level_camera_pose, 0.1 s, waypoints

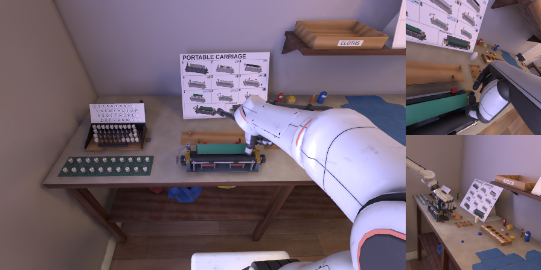R 199 569 499, 0 100 0, 63 1 78, 8, tips 24 45 154, 25 88 156, 9 61 101, -14 58 89, -31 56 81. Base. Camera 628, 0 71 71, 100 0 0
R550642375500600500563501578008t500500500i500500500m500500500r500500500l500500500 B500500500

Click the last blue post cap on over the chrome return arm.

R550640375500600499563501578009t500501500m499500504r500500504l501500503
